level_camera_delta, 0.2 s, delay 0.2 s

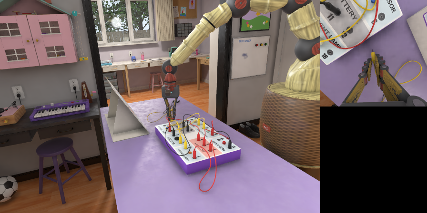R 37 438 1035, -1 100 1, -98 -1 17, 10. Base. Camera 490, -2 34 94, 100 6 0

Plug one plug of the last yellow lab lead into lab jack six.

R501507502500500500492 B500500500
